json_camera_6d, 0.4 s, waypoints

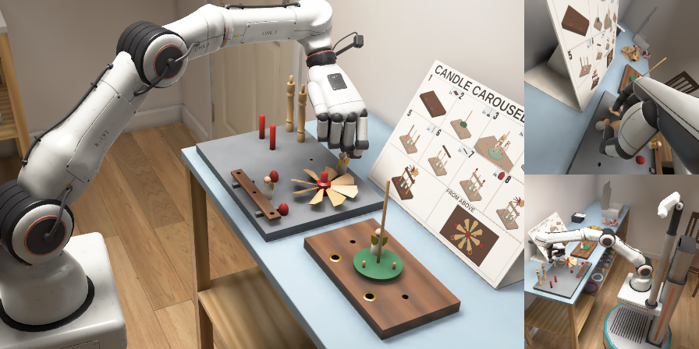R 178 -51 1427, 0 85 53, 39 49 -78, 24, tips 24 35 154, 24 98 156, 9 62 105, -14 58 93, -30 56 84. Base. Camera 1609, 0 -85 -53
{"arm": {"position": [0.178, -0.051, 1.427], "rotation": [0.922, -0.202, 0.331, 0.388, 0.489, -0.781], "gripper": 0.024, "thumb": [0.024, 0.035, 0.154], "index": [0.024, 0.098, 0.156], "middle": [0.009, 0.062, 0.105], "ring": [-0.014, 0.058, 0.093], "little": [-0.030, 0.056, 0.084]}, "base": [0.000, 0.000, 0.000]}

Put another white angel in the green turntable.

{"arm": {"position": [0.176, -0.035, 1.437], "rotation": [0.905, -0.218, 0.367, 0.426, 0.479, -0.767], "gripper": 0.024, "thumb": [0.023, 0.035, 0.154], "index": [0.024, 0.097, 0.156], "middle": [0.009, 0.062, 0.105], "ring": [-0.014, 0.058, 0.093], "little": [-0.030, 0.056, 0.084]}, "base": [0.000, 0.000, 0.000]}
